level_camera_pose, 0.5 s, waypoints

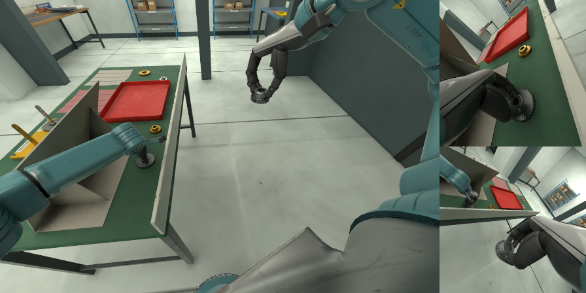R 102 187 358, 0 100 -1, -62 1 79, 23, tips 15 27 124, 24 66 125, 7 64 124. L -301 498 398, 0 100 0, 63 0 -78, 23, tips 15 -28 124, 24 -66 125, 6 -65 124. Base. Camera 525, 0 73 68, 100 0 0
R525547339500600499438501579023t500500500i500500500m500500500 L425624349500600500563500422023t500500500i500500500m500500500 B500500500

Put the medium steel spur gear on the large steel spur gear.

R525547339500600499438501579009t505533487i497479492m499486494 L426589334500600500557500418008t504466487i497519494m500515494
